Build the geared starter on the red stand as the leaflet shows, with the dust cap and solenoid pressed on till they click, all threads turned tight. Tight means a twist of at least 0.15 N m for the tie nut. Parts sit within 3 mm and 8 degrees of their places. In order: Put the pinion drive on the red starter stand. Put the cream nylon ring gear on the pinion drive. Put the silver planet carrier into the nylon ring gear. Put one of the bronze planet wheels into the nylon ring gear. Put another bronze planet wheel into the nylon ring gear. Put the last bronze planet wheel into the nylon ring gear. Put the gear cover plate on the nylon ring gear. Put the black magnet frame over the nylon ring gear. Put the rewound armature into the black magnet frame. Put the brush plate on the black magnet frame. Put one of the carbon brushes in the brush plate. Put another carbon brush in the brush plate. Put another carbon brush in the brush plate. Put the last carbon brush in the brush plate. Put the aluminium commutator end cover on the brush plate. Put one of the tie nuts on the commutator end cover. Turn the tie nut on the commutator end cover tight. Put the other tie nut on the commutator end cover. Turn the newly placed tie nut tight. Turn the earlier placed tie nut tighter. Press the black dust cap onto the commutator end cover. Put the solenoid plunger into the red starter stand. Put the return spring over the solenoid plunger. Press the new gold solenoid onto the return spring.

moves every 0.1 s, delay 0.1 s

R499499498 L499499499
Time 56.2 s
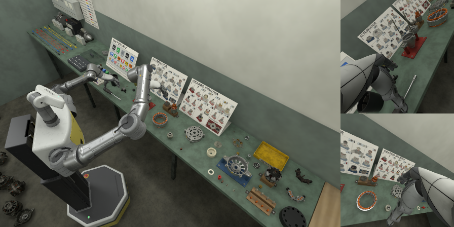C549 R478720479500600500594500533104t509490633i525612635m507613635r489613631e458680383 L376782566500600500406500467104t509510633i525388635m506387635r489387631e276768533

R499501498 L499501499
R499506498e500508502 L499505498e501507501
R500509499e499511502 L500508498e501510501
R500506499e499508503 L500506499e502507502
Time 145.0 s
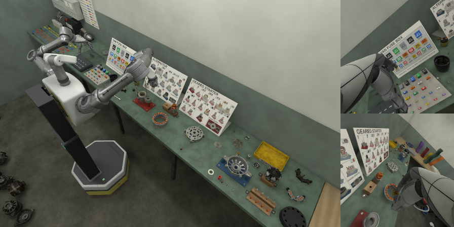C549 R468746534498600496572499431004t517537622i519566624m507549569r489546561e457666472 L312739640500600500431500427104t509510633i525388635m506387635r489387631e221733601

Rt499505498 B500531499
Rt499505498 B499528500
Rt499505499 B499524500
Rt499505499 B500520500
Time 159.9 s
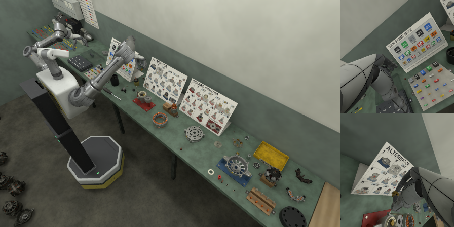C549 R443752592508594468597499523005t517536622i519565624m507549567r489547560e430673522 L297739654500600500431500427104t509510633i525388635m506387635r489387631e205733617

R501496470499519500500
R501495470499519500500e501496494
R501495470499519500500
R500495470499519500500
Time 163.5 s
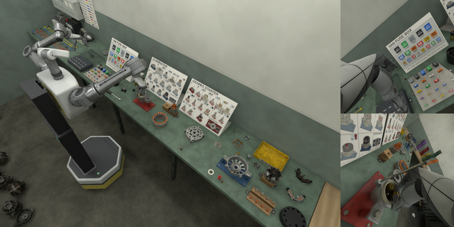C549 R441785550478594475574499432004t518537621i518566625m507549568r489547561e445688511 L297739654500600500431500427104t509510633i525388635m506387635r489387631e205733617

Rt500503499m500500501
hold
hold
Rt500502500i500497499
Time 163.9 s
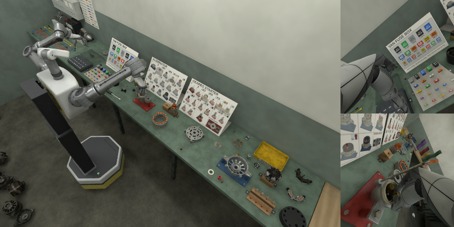C549 R441786550478594475574499432004t518537621i518566625m507549569r489546561e445688511 L297739654500600500431500427104t509510633i525388635m506387635r489387631e205733617

Rt500501500i500500501
Rt500499500i500501500
hold
Rt500498500i500502500
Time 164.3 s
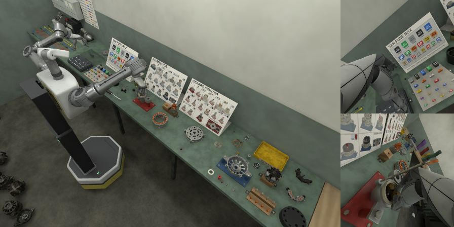C549 R441786550478594475574499432005t517537622i518566625m507549569r489546561e445688511 L297739654500600500431500427104t509510633i525388635m506387635r489387631e205733617

Rt499496500i499504499m500499505r500498504
Ri500503499m500500506r500499506
Ri500501499m500500507r500499506
Rm500499506r500499506
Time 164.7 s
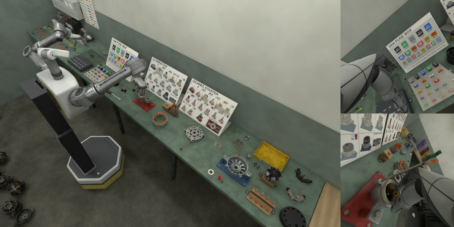C549 R441786550478594475574499432010t517533622i518570624m507548574r489544566e445688511 L297739654500600500431500427104t509510633i525388635m506387635r489387631e205733617

hold
Rt500500501m500500502
Rm500500501r500500501
hold
R500501498
R501502498m500500501
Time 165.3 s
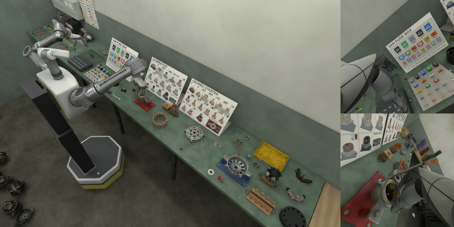C549 R441786550478594475574499432010t517533623i518569624m507547579r489543571e445688511 L297739654500600500431500427104t509510633i525388635m506387635r489387631e205733617

R501502498t500504500i500497500
Rt501506500i501495500
R500501498i501495500
Rt500500499i500495500
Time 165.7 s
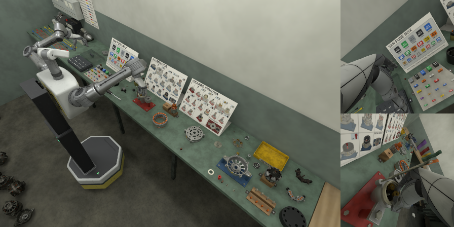C549 R442786550478594475574499432004t517536623i519567624m507547580r489543571e445689511 L297739654500600500431500427104t509510633i525388635m506387635r489387631e205733617

Rt500504499i500497499
Rt501508497i501493496m500500497r500500498
Rt501512496i502490494r500500497
Rt501513496i502489494m500500496r500500497
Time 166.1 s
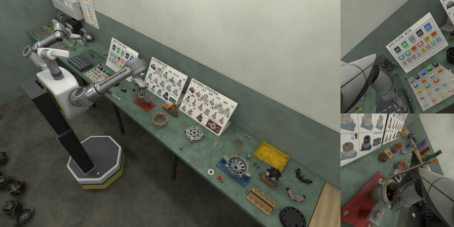C549 R442786550478594475574499432005t517536622i518566624m507547579r489543570e445689511 L297739654500600500431500427104t509510633i525388635m506387635r489387631e205733617

Rt501512496m500500497r500500497
R500499498t501512496m500500497r500500497
Rt501512496m500500497r500500497
R500498498t501512496m500500497r500501497
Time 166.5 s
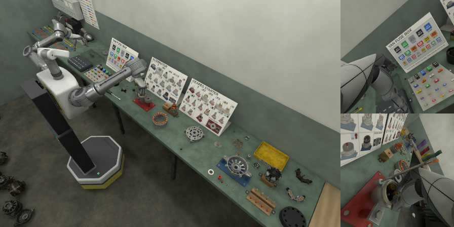C549 R442786550478594475574500432004t517536623i518566624m507547575r489544566e445689511 L297739654500600500431500427104t509510633i525388635m506387635r489387631e205733617

Rt501512496i502489495m500500497r500501497
R500498499t501512496m500500497r500501497
R500498499t501512496m500500497r500501497
R500498499t501512496m500501497
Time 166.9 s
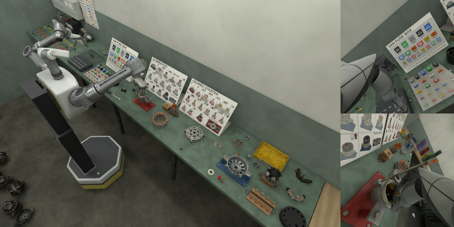C549 R442786550478594475574499432004t517536623i518566624m507547570r489545562e445688511 L297739654500600500431500427104t509510633i525388635m506387635r489387631e205733617

R500498498t501512496r500501499
R500498498t501512496m500501499r500501499
R500498499t501512496
Rt501512495
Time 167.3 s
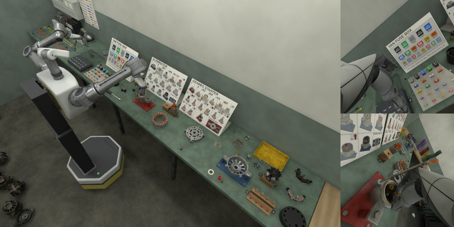C549 R442785549478594475574499432005t517537623i518566624m507548568r489546560e445688510 L297739654500600500431500427104t509510633i525388635m506387635r489387631e205733617

Rt501512495
Rt501512495
Rt501512496
R500497498t501512496
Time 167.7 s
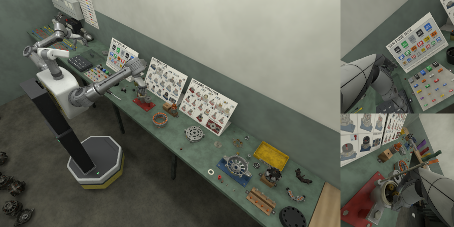C549 R442785550478594475574499432003t518538622i519565623m507548568r489546560e445688510 L297739654500600500431500427104t509510633i525388635m506387635r489387631e205733617

R500494498t500507498i500496499
R500491498t500504499i500497500r500500501
R500492498t499496502i499505503m500499504r500499504
Rt500499502i500501503m499499512r500497511
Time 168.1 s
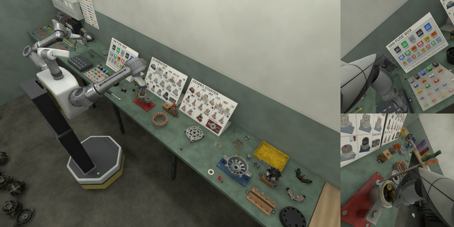C549 R442783549478594475574499432000t519545620i520558621m507548568r489546560e445687509 L297739654500600500431500427104t509510633i525388635m506387635r489387631e205733617

R500499499t500502501i500499502
Ri500496501
R501500497t500501500i500499500
R503500495t501505498i501495497m500500499r500500499
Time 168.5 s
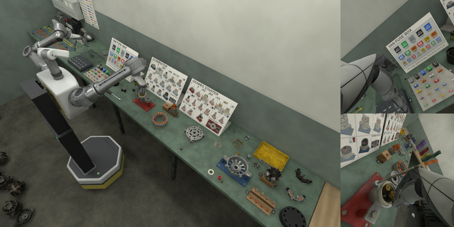C549 R442782550478594475574499432000t519545622i519559624m506547579r489543571e445686509 L297739654500600500431500427104t509510633i525388635m506387635r489387631e205733617

R504500494t501504499i501495498m500500496r500500497
R503500494r500500497
R503501494t500503499i500497499m500500497r500500497
R504501495i500497498m500500497r500501497
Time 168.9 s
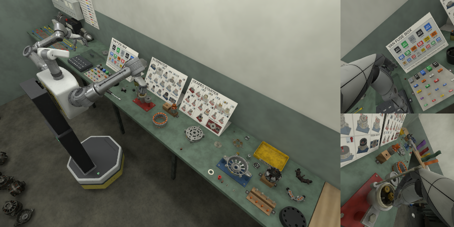C549 R443782548478594475574499432000t519546622i520558624m507547576r489543568e445686508 L297739654500600500431500427104t509510633i525388635m506387635r489387631e205733617

R503502496
R501504497
R499504498
R498502499
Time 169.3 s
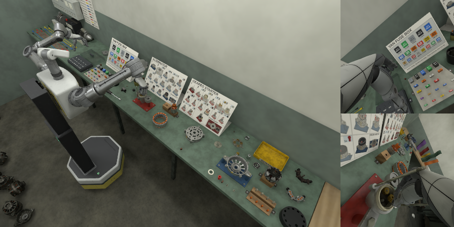C549 R444784547478594475574499432000t519546622i519558624m507547573r489544566e446687507 L297739654500600500431500427104t509510633i525388635m506387635r489387631e205733617

R497501500500500501500t501503499
R497500500t501502499i501498499
R497500499499500500500
R497499499499500500500
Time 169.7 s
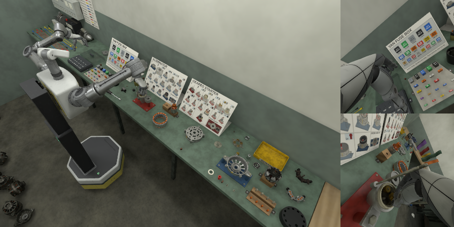C549 R443784547477594475574500432000t519545622i519558624m507547573r489544565e446688508 L297739654500600500431500427104t509510633i525388635m506387635r489387631e205733617

R497499500499500501500
R497500500
R497500499
hold
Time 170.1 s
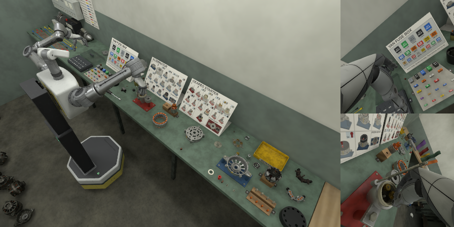C549 R442785547477594473574499432000t519545622i520558624m507547573r489544565e446688509 L297739654500600500431500427104t509510633i525388635m506387635r489387631e205733617

hold
R500487499
R500474499
R500463498
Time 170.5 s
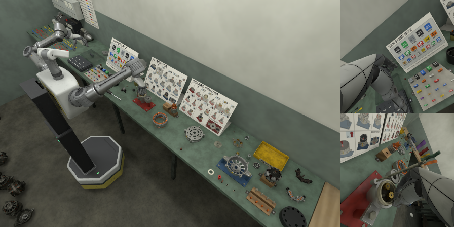C549 R441782547477593473574499432000t519545622i520558624m507547573r489544565e445687508 L297739654500600500431500427104t509510633i525388635m506387635r489387631e205733617

R500456498e493477489
R500451499e491475489
R501449499e491477488
R504449498t500502499e491478487
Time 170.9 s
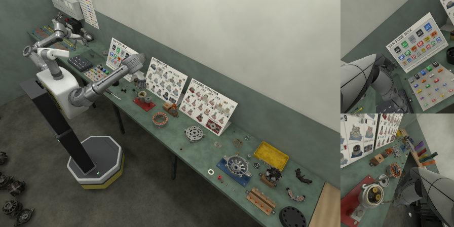C549 R441764547477594474574499432000t519545622i520558624m507547573r489544565e442677503 L297739654500600500431500427104t509510633i525388635m506387635r489387631e205733617

R510454496500499500500t500501499i500498499e492481486
R525470492502498498500t499496500i499503500m500500502r500500501
R540488488504498496500t498487500i498512500m500499504r500499504
R547501485505497496500t497482500i498517500m500498504r500499506
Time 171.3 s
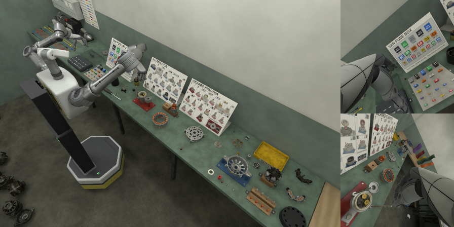C549 R449745546479595476575500434000t518543622i519560624m507547575r489544566e441669492 L297739654500600500431500427104t509510633i525388635m506387635r489387631e205733617

R549508485505496496500i498514500m500499504
R548509486505497495500i499507500m500501503
R548510486505497494500e507507484
R548510485505496494500i500499500e506507484
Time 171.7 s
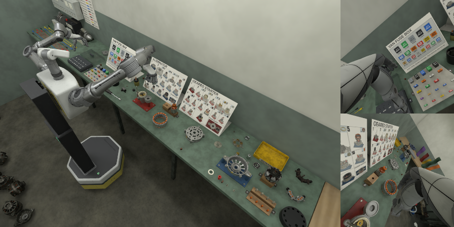C549 R468747541484597481577500437018t516527622i517576624m507546579r489543571e444672485 L297739654500600500431500427104t509510633i525388635m506387635r489387631e205733617

R549510485506496495500e507510484
R549510485506497495500
R548510485506497495500t500501500
R544510486505497495500i500499500
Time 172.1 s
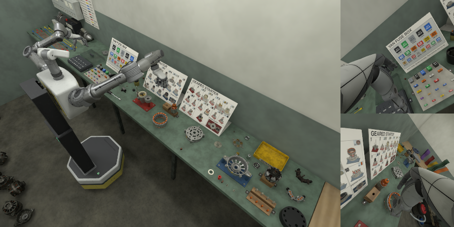C549 R492752534492599489581500441019t516526622i517575624m507547580r489543572e447677476 L297739654500600500431500427104t509510633i525388635m506387635r489387631e205733617

R539508488505497495500
R530506491504497496500
R521505493503498497500
R511502495
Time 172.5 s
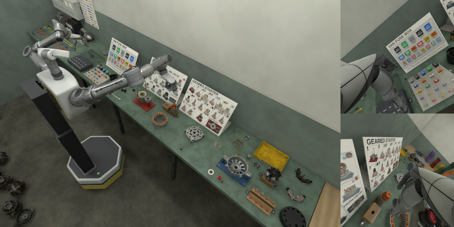C549 R507755530497600495583500445018t516527622i517574624m507547580r489543572e449681472 L297739654500600500431500427104t509510633i525388635m506387635r489387631e205733617

hold
R500500499
hold
hold
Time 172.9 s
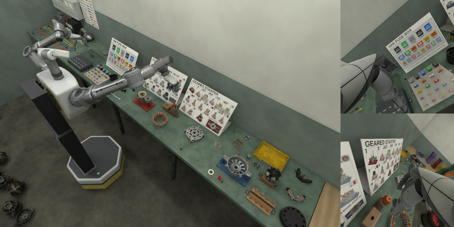C549 R509756530498600496583499445018t516527622i517574624m507547580r489543572e450681472 L297739654500600500431500427104t509510633i525388635m506387635r489387631e205733617

hold
hold
R499499500
hold
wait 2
